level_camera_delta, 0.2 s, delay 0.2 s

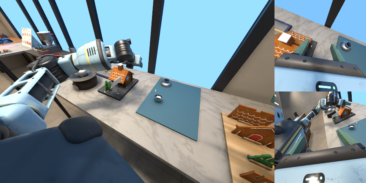R 293 126 93, -90 18 40, 44 28 85, 110. L -12 252 576, 24 62 75, 95 1 -31, 72. Base. Camera 438, 0 64 77, 100 0 0

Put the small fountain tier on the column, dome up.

R500500500 L595542501498517500500 B500500500
